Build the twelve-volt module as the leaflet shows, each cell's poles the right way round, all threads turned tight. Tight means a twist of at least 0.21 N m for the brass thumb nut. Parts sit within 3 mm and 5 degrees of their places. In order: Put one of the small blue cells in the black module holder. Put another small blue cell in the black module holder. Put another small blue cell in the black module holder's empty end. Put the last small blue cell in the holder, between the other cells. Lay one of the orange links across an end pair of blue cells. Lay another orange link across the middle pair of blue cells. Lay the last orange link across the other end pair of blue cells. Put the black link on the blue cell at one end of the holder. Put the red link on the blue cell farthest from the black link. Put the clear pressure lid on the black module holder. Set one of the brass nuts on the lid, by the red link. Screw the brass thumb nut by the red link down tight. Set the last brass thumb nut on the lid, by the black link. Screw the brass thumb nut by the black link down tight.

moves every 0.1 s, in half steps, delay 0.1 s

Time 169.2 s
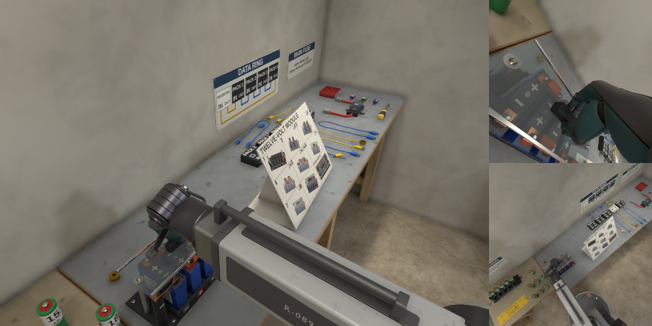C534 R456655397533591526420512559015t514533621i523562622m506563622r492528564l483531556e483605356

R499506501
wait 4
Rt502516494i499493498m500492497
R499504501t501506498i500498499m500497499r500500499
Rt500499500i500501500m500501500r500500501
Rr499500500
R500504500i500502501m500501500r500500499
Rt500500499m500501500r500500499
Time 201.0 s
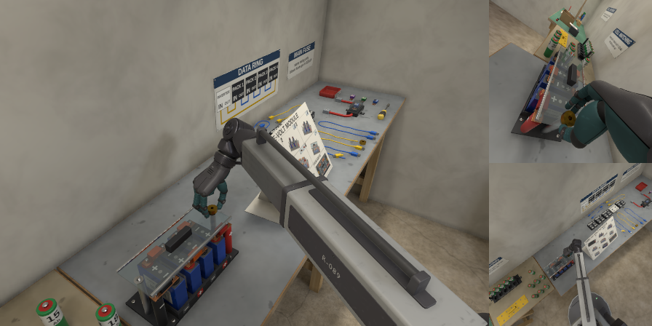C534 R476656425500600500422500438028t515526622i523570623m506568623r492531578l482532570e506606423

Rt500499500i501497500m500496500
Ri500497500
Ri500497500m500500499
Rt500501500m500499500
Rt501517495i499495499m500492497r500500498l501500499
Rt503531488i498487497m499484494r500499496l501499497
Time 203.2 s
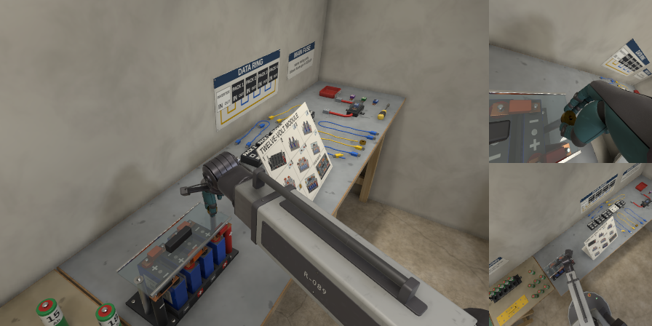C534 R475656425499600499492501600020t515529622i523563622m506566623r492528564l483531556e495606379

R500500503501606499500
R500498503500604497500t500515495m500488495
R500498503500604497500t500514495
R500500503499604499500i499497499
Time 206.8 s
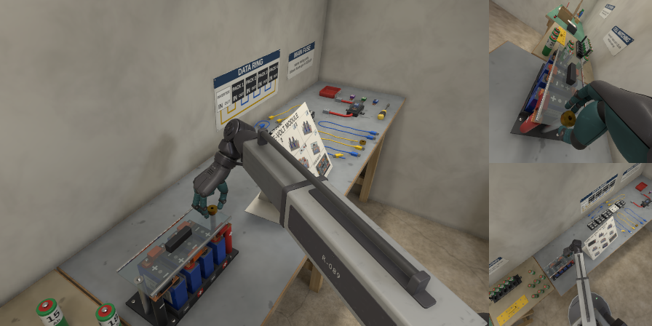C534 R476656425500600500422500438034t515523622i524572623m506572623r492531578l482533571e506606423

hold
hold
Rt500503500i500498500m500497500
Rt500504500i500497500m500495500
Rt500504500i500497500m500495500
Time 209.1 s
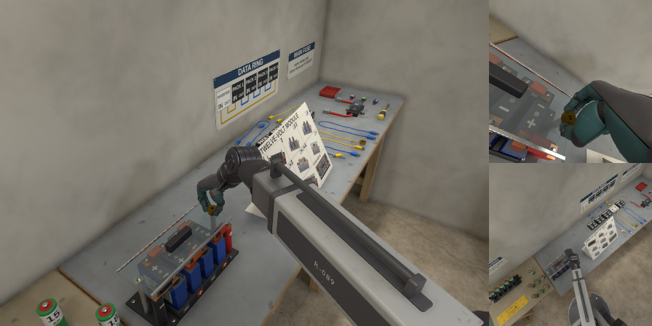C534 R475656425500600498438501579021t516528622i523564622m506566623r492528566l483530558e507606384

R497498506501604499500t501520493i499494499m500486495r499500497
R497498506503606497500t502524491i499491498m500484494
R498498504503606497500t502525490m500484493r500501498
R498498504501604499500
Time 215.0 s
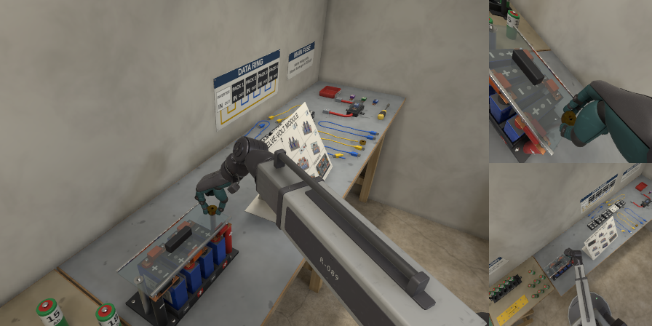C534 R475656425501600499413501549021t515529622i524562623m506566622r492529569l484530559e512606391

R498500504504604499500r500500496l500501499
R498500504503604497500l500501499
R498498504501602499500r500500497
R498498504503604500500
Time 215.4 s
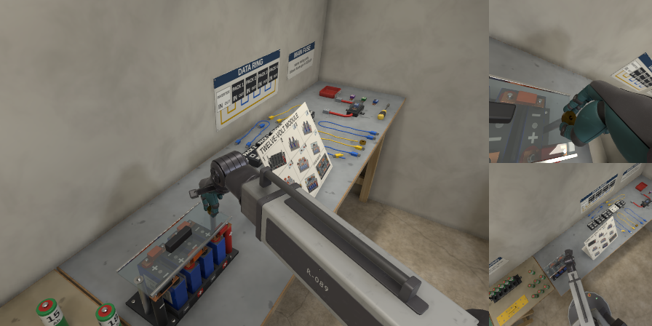C534 R475656425500600499473501596020t516529622i524563623m506567622r492528566l483531557e499606380

R501498504503606500500
R501498504501604499500
R501498504499604499500
R503498503499604499500
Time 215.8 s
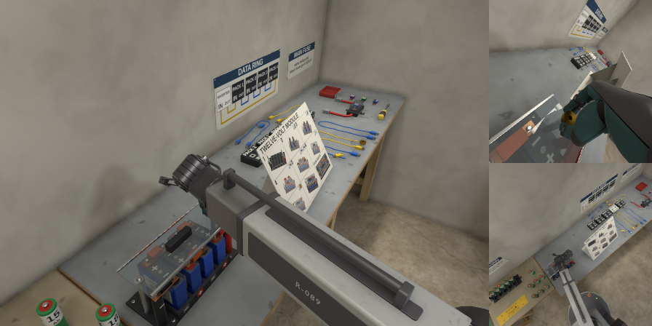C534 R475656426499600500550500587020t516529622i524563623m506567622r492528565l483531556e480606384

R501498501499604499500
R501498501499596499500
R503498500499580499500
R501498499499554499500
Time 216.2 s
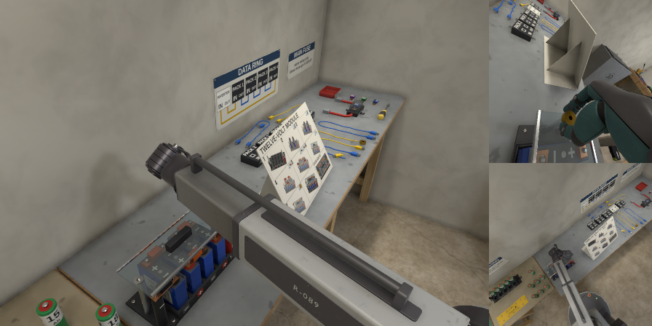C534 R475656426500600500596500529020t516529622i524563623m506567622r492528565l483531556e467606399

R501498499499522499500t499508498r500501498
R500498500500506500500t499506498i499497499l500500502
Rt499507498i499496499r499501499
Rt500508498
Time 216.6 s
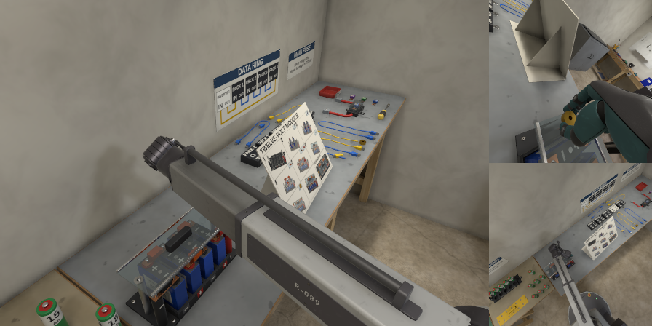C534 R475656426500600500599500512021t515529622i524563623m506567622r492529564l483531557e466606402

Rt500504499i500498499m500498499r500500499l501500500
R500498497500496500500t501500500i500499500m500499500r501500500l500500499
R499498499500490500500t500499500i500501500m500501500
R500498500500482500500
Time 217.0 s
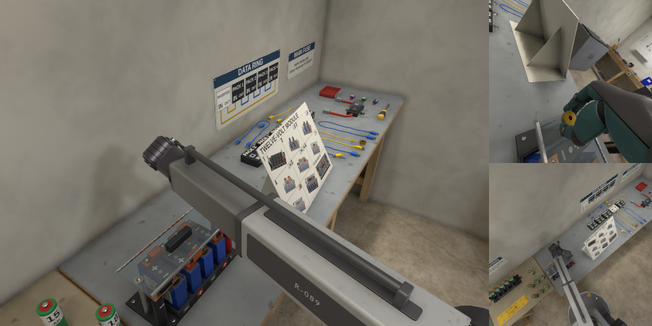C534 R476656426500600500599500513022t516528622i524564623m506568623r493529565l483531556e466606401

R500498500500466500500t499499500i500501500m500501500
R497500500500444500500t499499500m500502500
R497500500499422501500t499495500i500505500m500505500l501500501
R497500500499402501500t499494499i499508499m500505500r499501506l500500506
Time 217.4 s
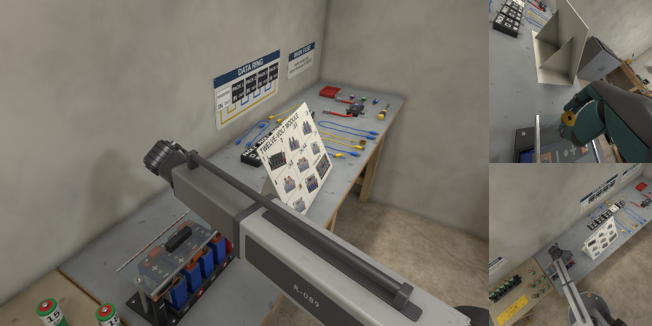C534 R475656426500600500589500545026t516527622i524566623m506570623r493529565l483531556e471606391

R497500500500390500500t499496500r499500505
R499500499501386501500t500499500i500503500m500501500r499499507l499500509
R499500499501384501500m500499500r499501507l500500504
R499500499501384501500l500500506
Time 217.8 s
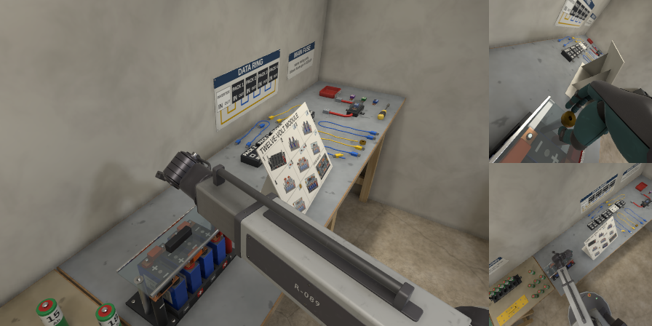C534 R475656426500600499528501596036t515522622i524573623m506574623r492529572l482531564e490606380

R500500497501384501500r499502504l500500504
R500500497500386503500r500502503l500501505
R501500499500386503500r500501502l500501502
R503498500500388503500l500501502
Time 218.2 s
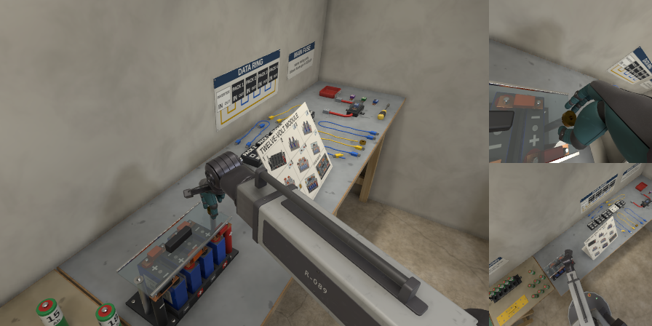C534 R475656425502600499444502583035t515523622i524572623m506572623r491531578l482531569e508606386

R501498501500388503500l500501502
R503498503500386503500
R503500503497384503500
R503500503497386503500
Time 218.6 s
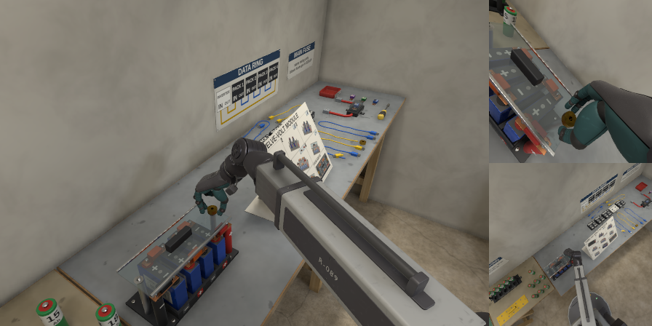C534 R476656424501600501401501511035t515523622i524572623m506572623r491531579l482532570e513606406

R501500504499396501500
R501500504497410500500
R500500503497440500500
R499500501497474500500
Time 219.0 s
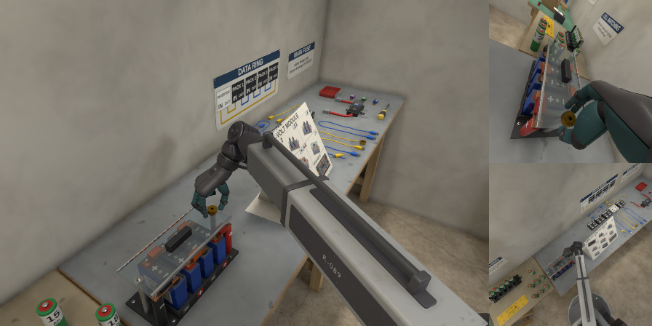C534 R476656425500600501418500443035t515523622i524572623m506572623r491531579l482532570e507606422

hold
R500500500500498500500
hold
R499500501
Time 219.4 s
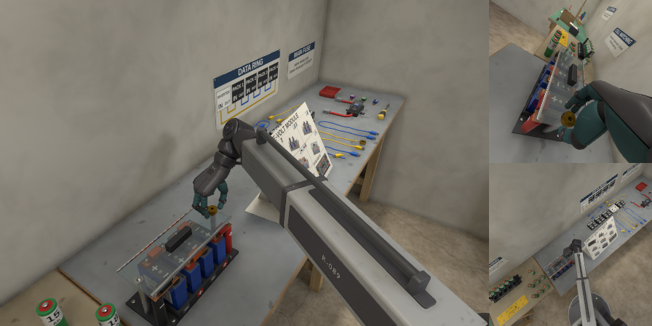C534 R476656425500600500422500437035t515523622i524572623m506572623r491531579l482532570e506606423

Rt500503500i500495500m500497500
Rt500505500i500494500m500496500
Ri500493500m500496500
Rt500504500m500496500
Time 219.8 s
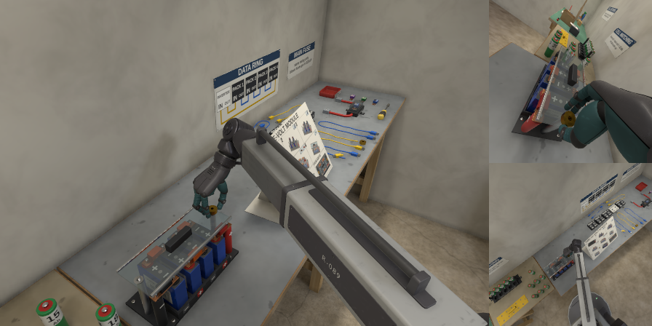C534 R476656425500600500422500437027t515526622i524567623m506569623r491531579l482532570e506606423

Rt500499500m500496500
Rt500504499i499497500m500499500r500500499
Rt501514495i499492498m500495498r500499496l501500498
Rt502524491i498488497m500490496l501499496
R499500501500516500500t502524491i498488497r500499496l502499496
R497500500500544500500t503524491i498488497m499489496r500499496l502499496
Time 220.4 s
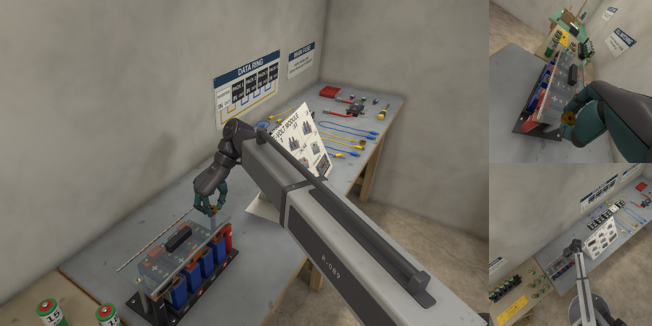C534 R476656425500600500421500439020t515529621i524562623m506566622r491531576l482532567e507606422

R496500501500570500500r500499496l502500496
R496500501500590500500t502522492i498489497r500499496l501499496
R496500501501600499500t501519494i499491498m500492497r500499496l501499496
R494502503503602500500t500516495i499492498m500494498r500499496l500499496
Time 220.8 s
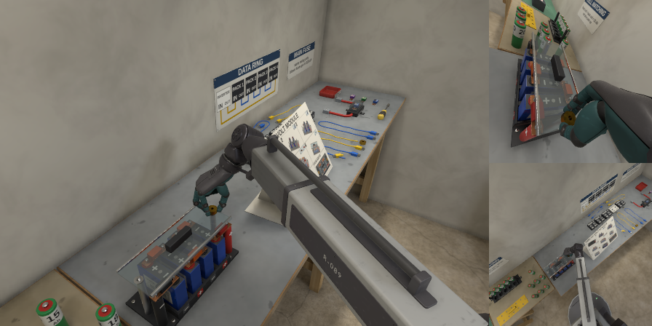C534 R476656425501600499400500492020t516529621i523562623m505566622r492530572l484531562e513606406

R494502503503604500500t500513496i499494498r500499496
R494500503503604500500t500511497i499495499m500496499r500499496
R496502504503602500500t501510497i499497499m500497499r500499496l500501499
R497502506501602499500t501509498r500500496l500501499
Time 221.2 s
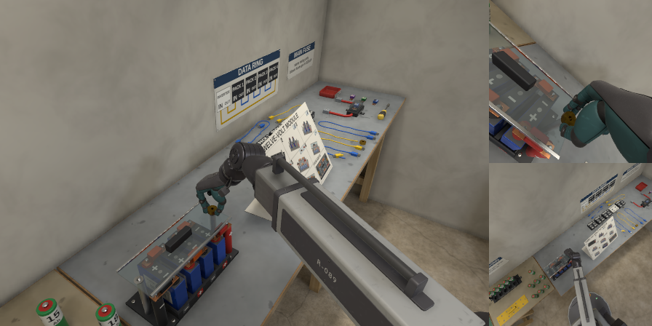C534 R475656425500600499424501565021t515528622i524561623m506566622r492528568l483530559e510606387

R497500506501604499500i499498500l500501499
R497500506501604499500r500500497
R498500504501604499500t501510497i500497499r500500497
R500500506501604499500
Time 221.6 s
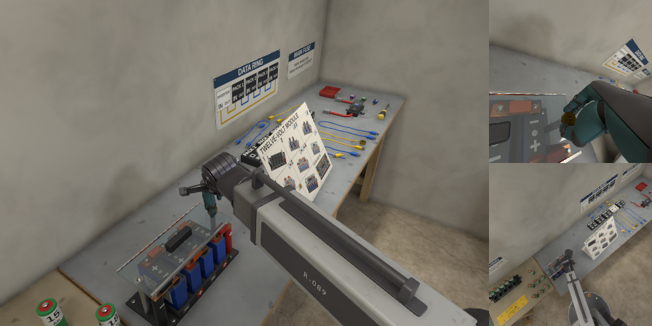C534 R475656426499600499503501600021t514528622i523562623m506567622r492528565l483531557e494606380

R500500506500604497500
R500500506500604497500t502514496i499494499m500494498r500501498
R500500506500606497500t503517494i498493498m500492497
R501500504497606497500t504518494m500491497
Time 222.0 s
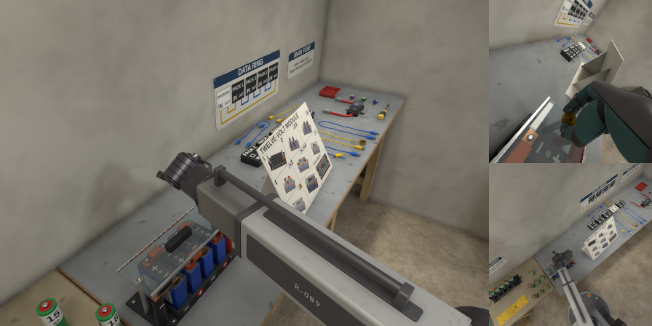C534 R475656426498600501566501576021t514528622i524561623m506567623r492529564l483531557e476606387

R503500503497596497500i499492498m500490496
R501498501497582497500m500490497
R501498501497556497500i499492498
R499498501497526497500
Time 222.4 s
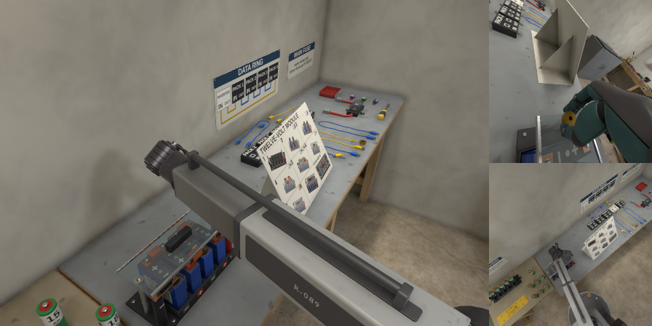C534 R475656427499600501598500519020t514529621i524561623m506567623r492529564l483531557e466606400

Rt504516495i498493498
Rt503514496m500491497
Rt503513496i499494499
Rt502507498i499497499m500495498r500500499
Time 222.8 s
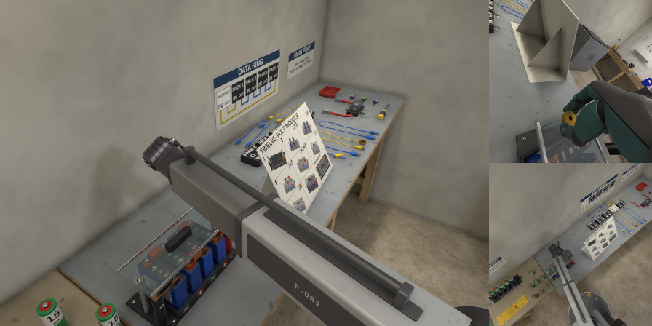C534 R475656427500600500599499513020t515529622i524562623m506567623r492529564l483531557e465606402

R499500501499498501500t499500500i500499500m499500500r500499500l500500499
R499498501499492501500t500499500i500500499m500501500r499500500l499500500
R499498501500484500500i500501500r500501500l500500501
R497498500500468500500t500499500m500501500r500501500l500500501
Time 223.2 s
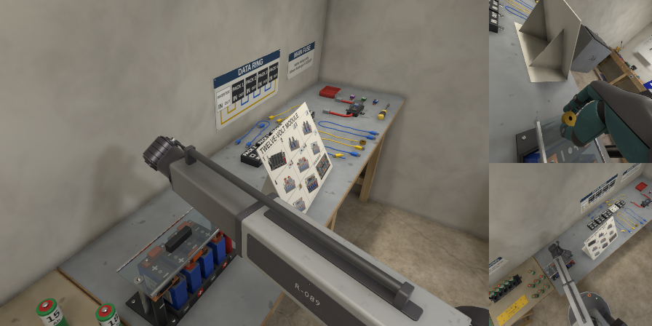C534 R475656427500600500598500519023t514528622i524563623m506569623r492529564l482531556e466606400

R497498500500446500500i500502500m500501500l501500500
R497500500500424500500t500495500i501509500m500505500l501500501
R497500500500408500500t500496500i500513500m500504500r500500503l500500506
R499500499500400500500i500507500m501502500r500499507l500499507
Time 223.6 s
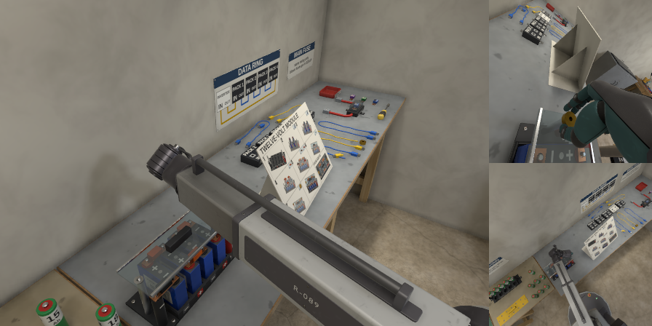C534 R475656427500600499574500567032t514524622i525570623m506573623r492529565l483531558e474606388

R499500499500396500500t501499500r499501509l500500506
R499500499501396501500r499501507l501500506
R499500499501394501500r499502505l500502507
R500500497500394503500l500502506
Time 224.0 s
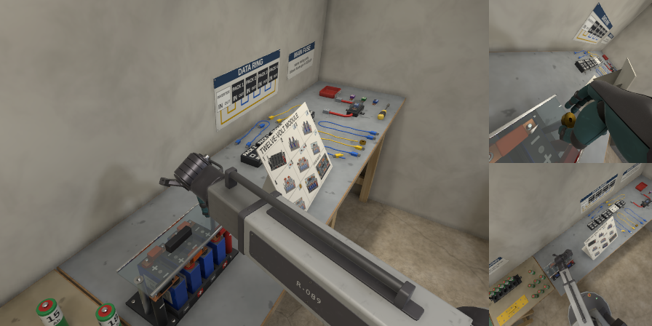C534 R474656426501600499504501600034t515523622i524573623m507572623r491530575l483531566e493606380

R500500497500396503500r500501503
R501500499500404503500
R501502499500418503500l500500502
R500502500500444503500
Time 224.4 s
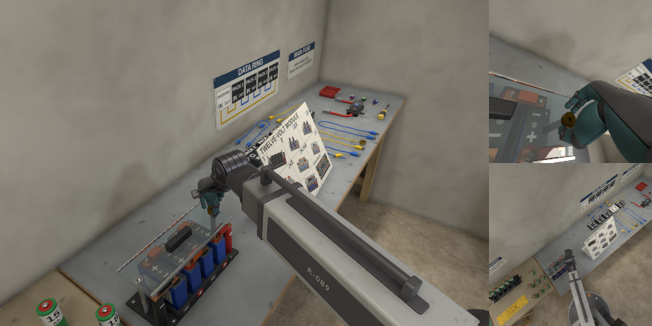C534 R475656425501600500437500578034t515523622i524572623m507572623r491531578l482532570e508606385

R500502503500474503500l500500501
hold
R499500501500500500500
hold
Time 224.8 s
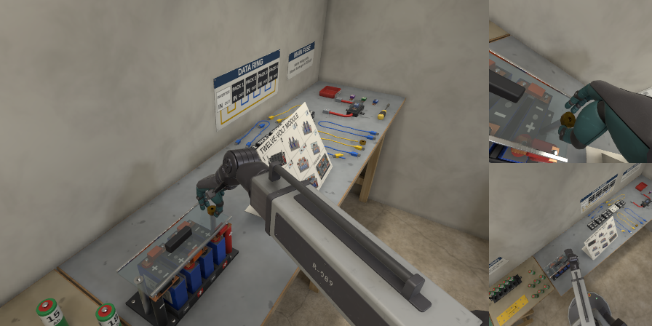C534 R475656425500600500429500570034t515523622i524572623m507572623r491531578l482532570e510606387

hold
Rt500503500i500494500m500495500
Rt500507500i500493500m500494500
Rt500510500i499492500m500494500
Rt500499500i499494500m500494500
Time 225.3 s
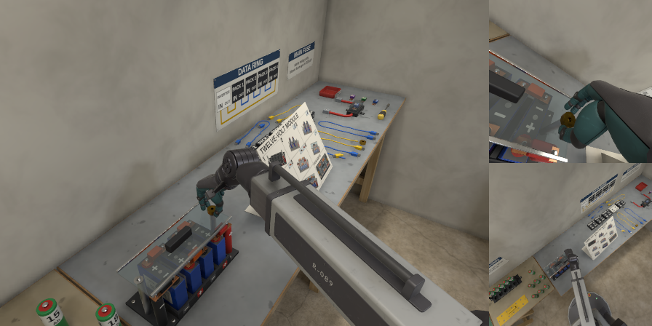C534 R475656425500600500429500570027t515525622i524567623m507568623r491531578l482532570e510606387

Rt500505498m500497499r500500499
Rt502521492i499490497m499490495r500499497l501500498
Rt504536484i498483495m499484492r500499496l501499496
Rt506540480i497481494m499481491r500499496l502499496
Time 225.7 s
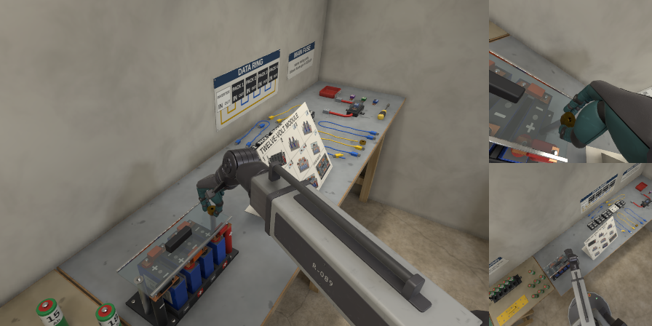C534 R475656425500600500429500570021t515526622i523561622m506565623r492531577l482532569e510606387

R499500501500512500500t506541478i497482493m499480490r500499496l502499496
R497500503500534500500t506542477i497481493m499478489r500499496l502500496
R497500503500550500500t505539479i497482493m498479490r500499496l501499496
R498500504500554500500t504534484i497487495m499482492r500499496l501499496
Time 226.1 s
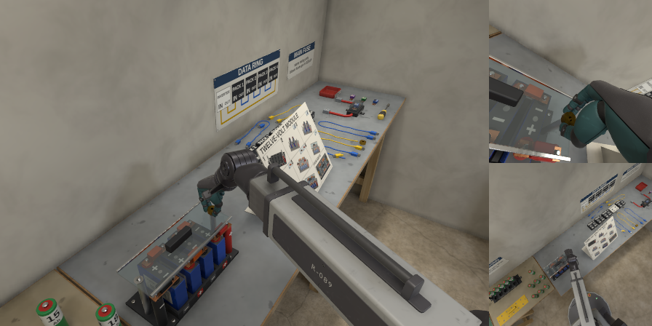C534 R475656425500600500442500581018t515528621i525558622m507565622r492530573l484531564e507606383

R498500504500554500500t503532485i496488496m500483493r500499496l500499496
R498500504501554499500t502525490i498491497m503487495r500499496
R498500504501552499500t500520493i498493498m500490496r500499496
R498500504500552500500r500499496l500501499
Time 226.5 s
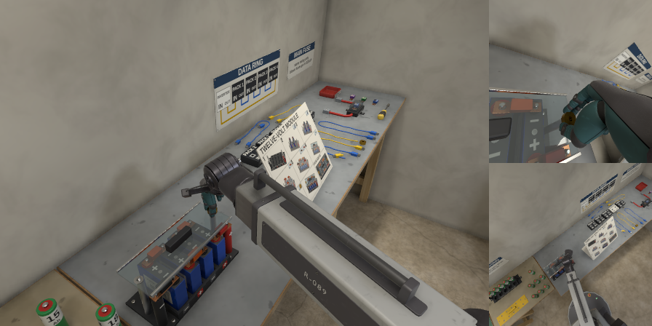C534 R474656426500600500484500599019t515528621i524560622m506565623r492528568l484530559e498606379

R498500504500554500500m500488495r500500496l500501499
R500500503499554499500t502519494m500489496
R500500503499552499500t502521493m500488495l500501499
R500500503500552500500i499492498m500487495r500501497
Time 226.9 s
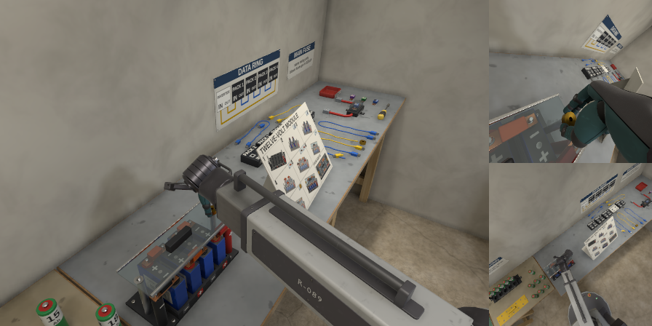C534 R474656426500600500519500598019t514528622i523560622m506566623r492528566l483531557e488606380

R500500503500554500500t503522492
R501500501500554500500t505524491i499491498m500485494
R501500501499554499500t507527489i498491497m499483493l501500501
R503500500499552499500t506527488i498491497m498481491
